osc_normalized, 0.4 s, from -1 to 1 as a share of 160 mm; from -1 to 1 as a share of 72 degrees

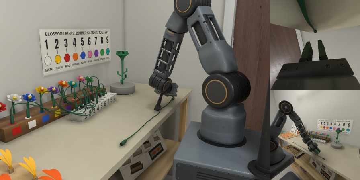R 317 -317 55, -5 -88 -47, 100 -5 0, 20. Base. Camera 51 790 366, 37 -89 -25, -92 -38 0

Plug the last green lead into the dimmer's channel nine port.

[0.001, -0.064, -0.012, 0.000, 0.000, 0.000, 0.57, 0.000, 0.000, 0.000]
